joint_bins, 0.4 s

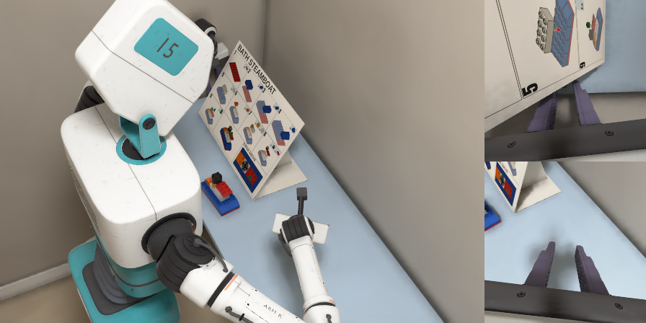R joints 61 59 -81 130 -132 52 33, 444 -104 151, 46 45 -76, 71 -71 0, 37. L joints 59 58 -61 49 -104 73 -102, 531 580 63, 14 3 -99, -99 1 -14, 28. Torso joints 389. Base. Camera -181 -829 1433, 34 58 -74, 87 -49 2

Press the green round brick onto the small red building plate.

128 128 128 128 128 128 128 73 128 122 127 118 127 125 124 55 128 128 128 128
